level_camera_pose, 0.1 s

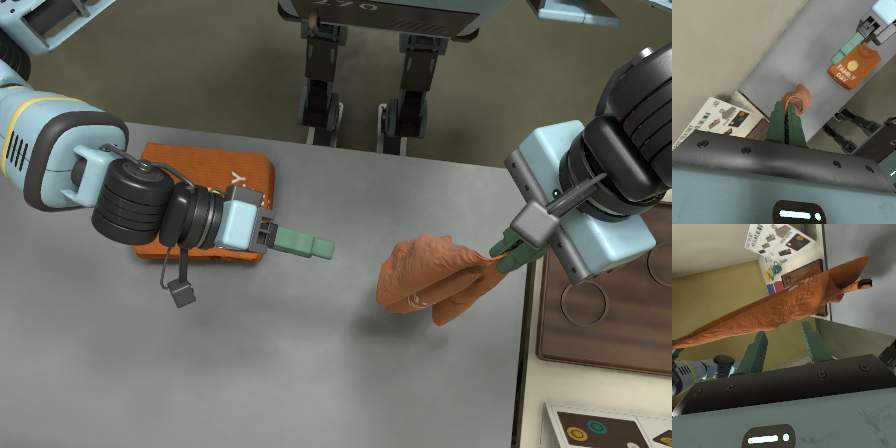R -24 766 59, 88 43 -20, -42 90 9, 49. L 154 574 39, -30 88 -36, -38 24 89, 3. Base. Camera 2002, 0 99 11, 100 0 0
R494691265588543480458590509049 L538643260470588464462524589003 B500500500

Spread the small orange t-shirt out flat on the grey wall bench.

R494693265589542481456590494049 L538643260471589464457521588000
